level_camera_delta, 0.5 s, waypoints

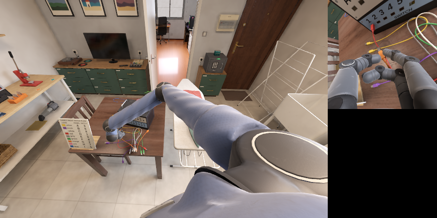R -411 887 624, -19 73 66, 77 53 -36, 0, tips 0 -15 168, 15 10 177, -15 -25 119. Base. Camera 1730, 0 69 72, 100 0 0

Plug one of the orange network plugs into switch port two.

R493515535503547544500t500506497i500487494m500500500 B500500500
